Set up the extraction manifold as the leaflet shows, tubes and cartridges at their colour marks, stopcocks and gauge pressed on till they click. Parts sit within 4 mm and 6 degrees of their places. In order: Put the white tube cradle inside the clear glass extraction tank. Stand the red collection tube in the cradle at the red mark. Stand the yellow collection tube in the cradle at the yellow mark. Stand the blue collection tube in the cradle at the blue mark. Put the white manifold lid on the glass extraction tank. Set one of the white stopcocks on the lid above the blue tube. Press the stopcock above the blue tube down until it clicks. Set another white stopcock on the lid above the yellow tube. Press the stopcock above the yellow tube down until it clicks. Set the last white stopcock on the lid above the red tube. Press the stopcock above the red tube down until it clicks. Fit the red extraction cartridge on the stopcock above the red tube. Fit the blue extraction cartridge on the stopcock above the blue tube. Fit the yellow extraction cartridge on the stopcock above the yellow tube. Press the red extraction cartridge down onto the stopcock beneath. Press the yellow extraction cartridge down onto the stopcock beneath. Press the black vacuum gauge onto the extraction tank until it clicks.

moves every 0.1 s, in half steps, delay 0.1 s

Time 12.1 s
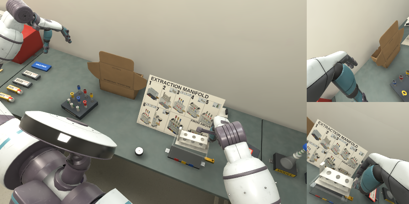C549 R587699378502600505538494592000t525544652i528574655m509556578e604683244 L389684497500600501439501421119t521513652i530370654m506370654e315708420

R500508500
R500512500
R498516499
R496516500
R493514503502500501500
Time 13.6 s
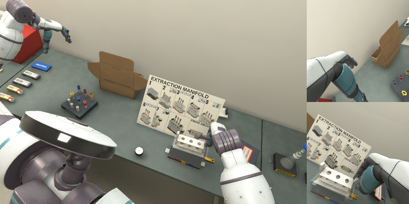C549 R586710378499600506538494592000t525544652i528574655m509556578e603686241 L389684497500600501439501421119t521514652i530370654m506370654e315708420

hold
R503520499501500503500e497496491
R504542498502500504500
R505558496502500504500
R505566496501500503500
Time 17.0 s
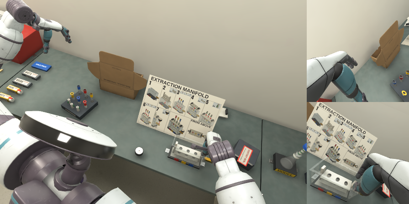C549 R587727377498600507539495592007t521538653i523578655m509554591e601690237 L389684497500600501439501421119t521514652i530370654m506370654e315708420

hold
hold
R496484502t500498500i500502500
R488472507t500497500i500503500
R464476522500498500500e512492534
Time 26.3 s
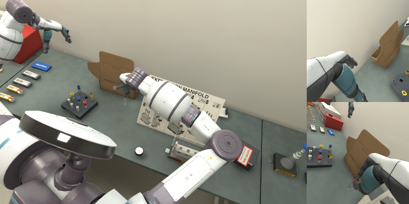C549 R487716448498600505470494595001t522542653i524572655m509556579e586674347 L389684497500600501439501421119t521513652i530370654m506370654e315708420

R574484426497496501500e553502406
R574482426497496501500e547504404
R574482426497494501500e542504401
R574482426498494499500e537500398
R574486426497496501500e533506397
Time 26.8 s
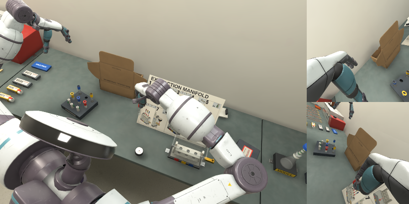C549 R508711428498600506465494594001t522542653i524572655m509556579e600675321 L389683497500600501439501421119t521514652i530370654m506370654e315708420

R577482428497496501500e528504394
R579484429497494501500e521508397
R579482432e515508398
R583486434498496499500e511510398
R584484435498496499500e505506399
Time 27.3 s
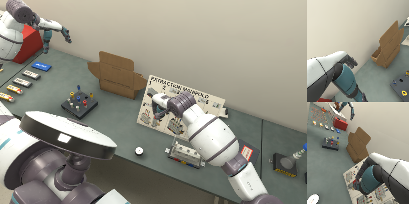C549 R529707408498600505461494592001t522542653i524572655m509556579e607678292 L389684497500600501439501421119t521514652i530370654m506370654e315708420

R587488439497496501500e502514404
R589486443497496501500e498512411
R587492449e495510419
R583496456498498499500e493510434
R565508468e494510451
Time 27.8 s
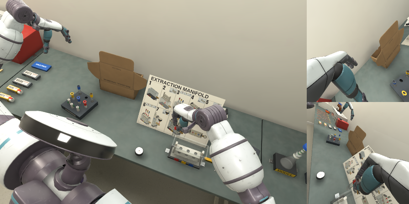C549 R552703392498600505458495591001t522542653i524572655m509556579e608681266 L389684497500600501439501421119t521514652i530370654m506370654e315708420

R540526483e496514469
R519536493e497512482
R507534497
R500522500
hold
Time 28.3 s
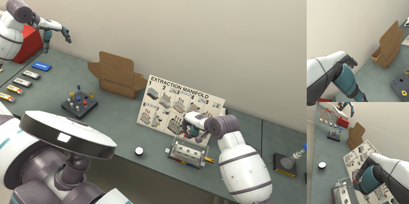C549 R562709387498600504458495590001t522542653i524572655m509556579e607684257 L389684497500600501439501421119t521513652i530370654m506370654e315708420

hold
hold
R500500500
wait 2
R501510498
R502522497503500499500
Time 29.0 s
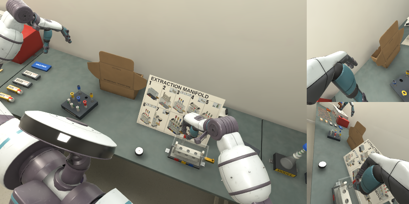C549 R562711387498600504458495590001t522542653i524572655m509556579e607684257 L389684497500600501439501421119t521513652i530370654m506370654e315708420

R500528496
R500530496503500499500
R500530496
R501528498
R500524500
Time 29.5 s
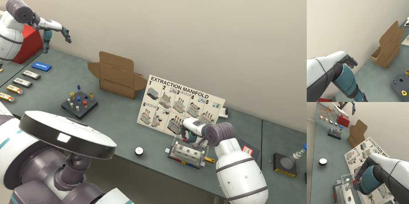C549 R563718386499600506457494590001t522542653i524572655m509556579e606687254 L389684497500600501439501421119t521514652i530370654m506370654e315708420

R500520500
hold
hold
hold
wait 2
R499512502
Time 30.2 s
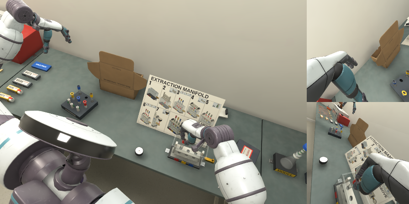C549 R563722386499600506457494590001t522542653i524572655m509556579e606689253 L389684497500600501439501421119t521513652i530370654m506370654e315708420

R499524502
R500528500e498500499
R500526500
R500522500
R500522500
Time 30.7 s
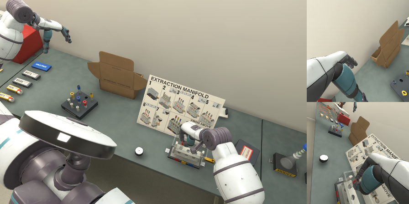C549 R563727387499600506457494590001t522542653i524572655m509556579e606689253 L389684497500600501439501421119t521513652i530370654m506370654e315708420

R502518501
R502518504
R502516504
R501514503
R500510500
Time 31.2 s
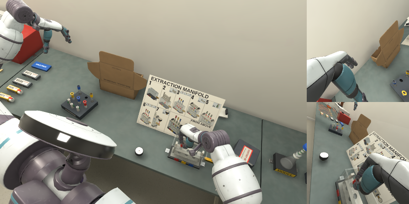C549 R563732387499600506457494590001t522542653i524572655m509556579e606691253 L389684497500600501439501421119t521514652i530370654m506370654e315708420

R500506500
R499504497
hold
R499502497
hold
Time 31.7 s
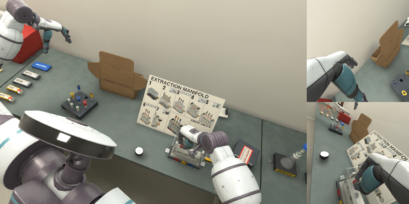C549 R563734387499600506457494590001t522542653i524572655m509556579e606692252 L389684497500600501439501421119t521513652i530370654m506370654e315708420

hold
Rt504513496i502488496
Rt501505499i500496499
Rt500499500i500501500
hold
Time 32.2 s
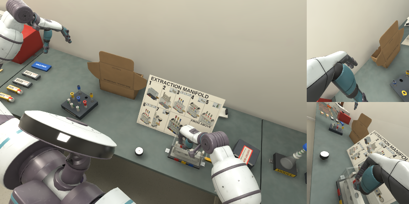C549 R563734387499600506457494590002t521542653i524573655m509556579e606692252 L389684497500600501439501421119t521514652i530370654m506370654e315708420

Rt500499500
Rt501498500i500500499
Rt501496500i500502500
Rt501495500
Ri499502500
